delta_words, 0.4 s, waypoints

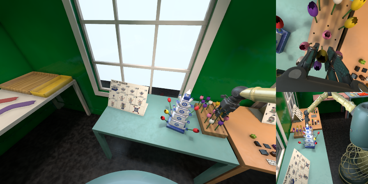R 649 604 499, 2 99 11, 97 0 -24, 27. Base. Camera 792, 0 61 79, 100 0 0

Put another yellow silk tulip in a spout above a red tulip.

R left 39 up 130 away 15 tipnear 8 tipright 2 close 3 B500500500
